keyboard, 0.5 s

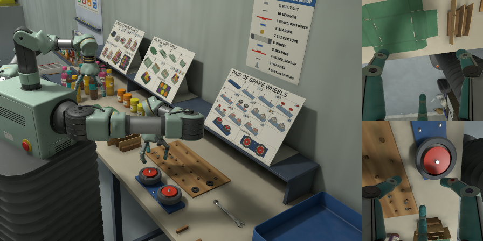R -94 835 1268, 0 100 0, -99 0 11, 87, tips 0 -57 147, 43 24 147, -42 24 147. L -421 674 1599, 0 100 0, 84 0 -54, 142, tips 0 82 147, 71 -41 147, -71 -41 147. Base. Camera 923, 2 46 89, 100 -4 0

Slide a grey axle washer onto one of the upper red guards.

R> d2 w41 q6 x42 thumb 0 17 -8 index -16 -9 -13 middle 16 -9 -12
